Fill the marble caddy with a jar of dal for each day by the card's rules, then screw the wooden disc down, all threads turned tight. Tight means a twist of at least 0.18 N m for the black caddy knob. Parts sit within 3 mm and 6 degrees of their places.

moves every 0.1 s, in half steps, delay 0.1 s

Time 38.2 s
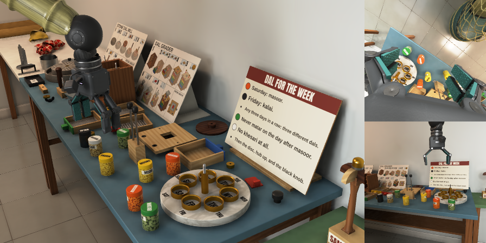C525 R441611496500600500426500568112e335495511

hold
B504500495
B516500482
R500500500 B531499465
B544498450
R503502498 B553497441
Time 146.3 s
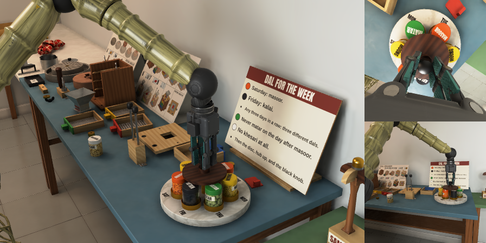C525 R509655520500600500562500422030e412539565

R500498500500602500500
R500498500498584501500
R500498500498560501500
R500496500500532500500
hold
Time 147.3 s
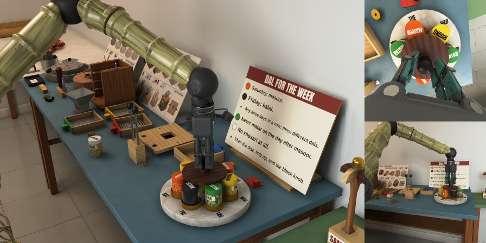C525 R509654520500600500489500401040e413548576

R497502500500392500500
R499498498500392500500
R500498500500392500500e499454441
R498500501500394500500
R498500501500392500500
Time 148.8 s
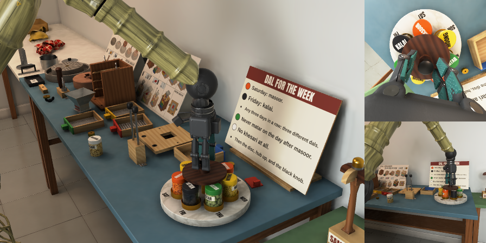C525 R509654520500600500522500598049e414521518

R500500500502394499500
R498500501500392500500
R498500501500392500500
R500498500500392500500
R499498498500392500500
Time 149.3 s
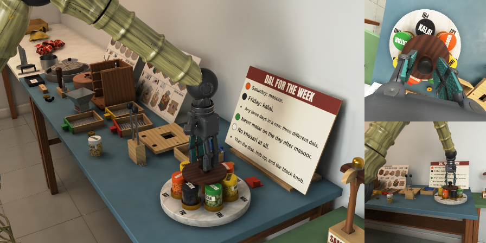C525 R509654520500600500437500578049e416523494

R498500501500390500500
R498500501500392500500
R498500501500392500500
R498498501501394502500
R498498501501392502500
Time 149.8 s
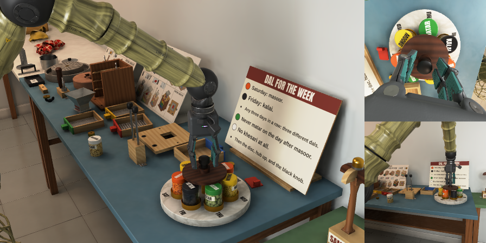C525 R509654520500600500402500478049e419530472

R500500500500392500500
R500500500500392500500
R498500501500392500500
R498500501500394500500
R498498501500396500500
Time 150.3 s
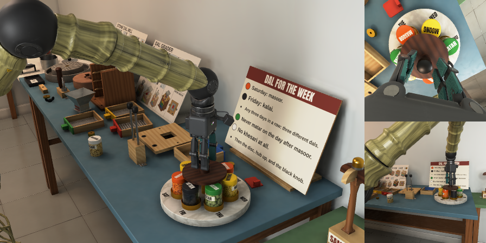C525 R509654519500600499467499406049e422542455

R498498501500414500500
R498500501500440500500
R498500501500468500500
R500498503500488500500
hold
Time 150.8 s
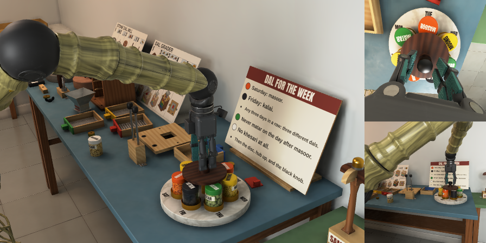C525 R509654519500600499533499406049e424550447

hold
R498500501500506500470
R498500501500516500500
R500498503500536500500e499490508
R498498501500558500500
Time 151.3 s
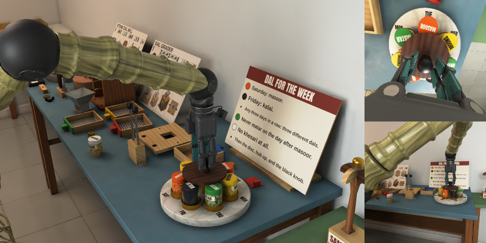C525 R509654519500600499529499404032e424549447

R500498503500584500500
R498498501500602500500
R498498501500612500500
R500498500500612500500
R500500500497612500500e487456564
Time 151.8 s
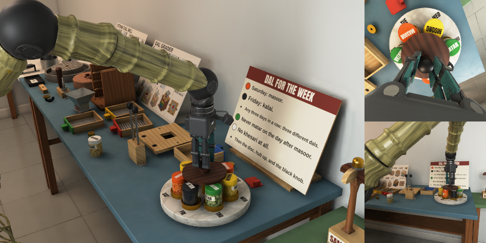C525 R509654520500600500463500407030e422540457

R500500500497612500500
R499500498497612500500
R499500498497610500500
R499500498498610501500
R499500498498612501500
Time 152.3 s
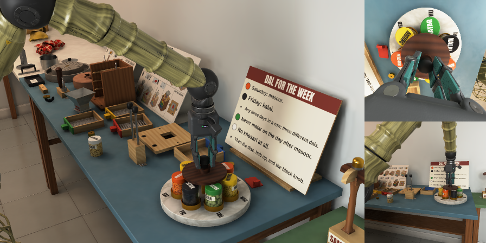C525 R509654520500600501400500495030e419529475

R499500498497612502500
R498500497497612502500
R498500497497612502500
R498500497498612501500
R496500498498612501500
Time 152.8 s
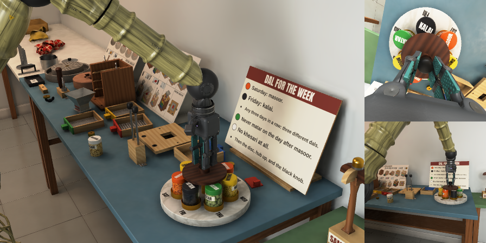C525 R510654520500600501445499583030e416522498

R496500498498612501500
R496500498500612503500
R496500498500610503500
R496500498498612501500
R496500498498610501500
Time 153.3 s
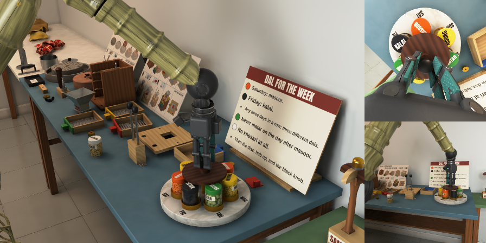C525 R509654520501600501544499590030e413522523

R496500498498610501500
R496500498498612501500
R497500500498610501500
R497500500498606501500
R497498500498588501500
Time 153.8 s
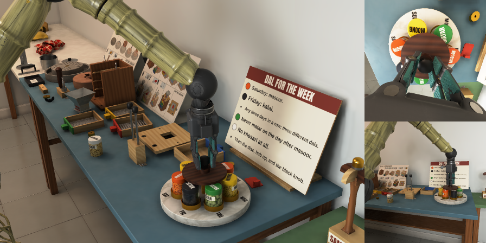C525 R509655520501600501598499518030e412528547

R497498500498566501500
R497498500498546501500
R497498500498534501500
R497498500498528501500
R497498500498526501500
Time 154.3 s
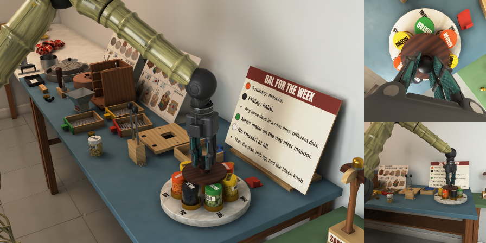C525 R509655520501600500587499452030e412534559

R497498500501526502500
R500498500501528502500
R500498500500528500500
R500498500500528500500
R500498500500528500500
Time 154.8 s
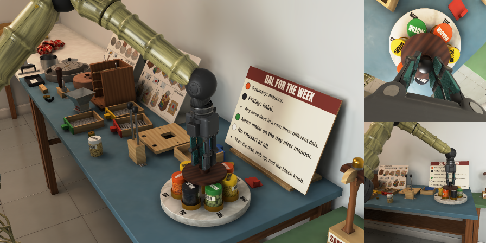C525 R509655520501600500574499433030e412537564

R500498500500526500500
R500498500500520500500
R499498498500514500500
R499498498500512500500
R500500500500498500500
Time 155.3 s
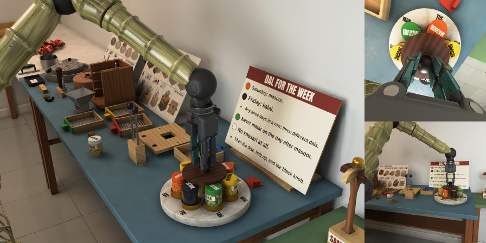C525 R509655520501600500558499418030e412540567

hold
hold
hold
hold
R500500500500496500539
R500498500
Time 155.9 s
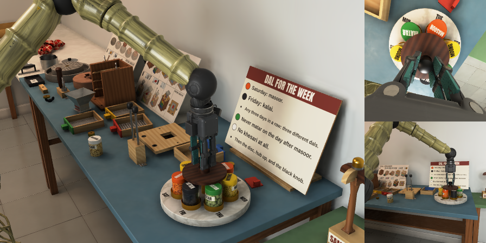C525 R509655520501600500557499418030e412540567

R500498500500498500500
hold
hold
hold
R498492501
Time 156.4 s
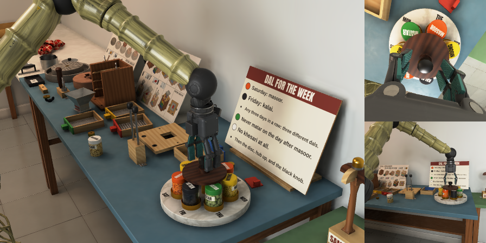C525 R509655520501600500558499419070e412540566

R498468501
R496440501
R487416507
R470408517
R445422530e426448504
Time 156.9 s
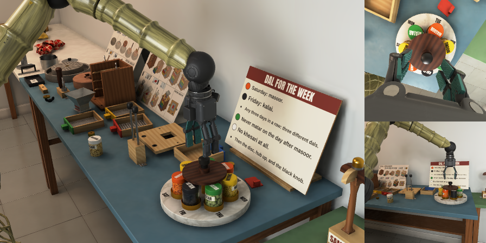C525 R507641521501600500559499419070e407535566

R423442541e411428483
R411460547e407418464
R414472548501500502500e413426455
R431484541e433446459
R453490527e455464469
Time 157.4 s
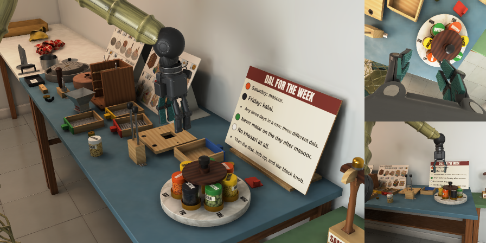C525 R487628532501600500558499419070e384517562

R478496514e481482481
hold
hold
R500500500
hold
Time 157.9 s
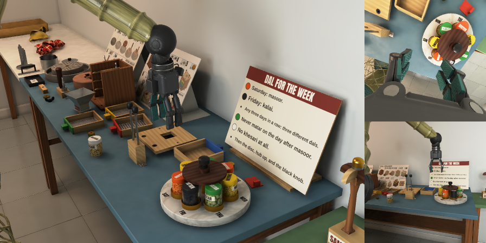C525 R483627535501600500559500419070e378512558

hold
hold
hold
hold
hold
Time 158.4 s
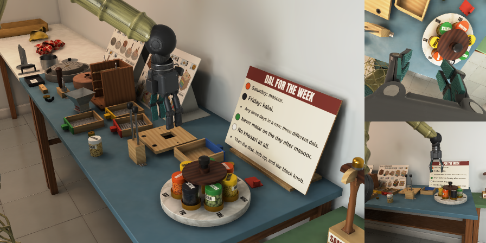C525 R483627535500600500559500419070e378512558

hold
hold
hold
hold
hold
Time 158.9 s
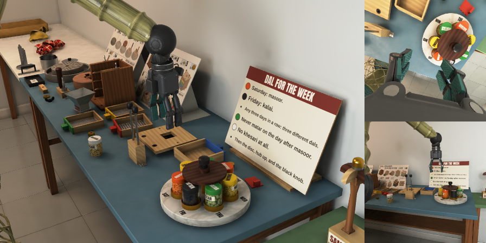C525 R483627535500600500559500419070e378512558

done
